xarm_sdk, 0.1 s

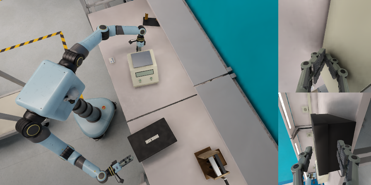R 634 -185 902, 56 80 -22, -13 -18 -98, 57. L 325 648 849, 10 -50 -86, 61 -65 46, 0. Camera 649 -56 2103, -13 28 -95, 92 40 -1
right.set_servo_cartesian([634.5, -185.3, 902.5, -102.8, 0.2, -35.3])
right.set_gripper_position(469)
left.set_servo_cartesian([325.2, 647.9, 849.0, 152.0, 14.0, 36.2])
left.set_gripper_position(0)

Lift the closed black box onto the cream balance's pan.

right.set_servo_cartesian([635.3, -186.8, 901.5, -102.8, 0.2, -35.3])
left.set_servo_cartesian([340.1, 621.4, 849.1, 150.4, 14.2, 35.2])
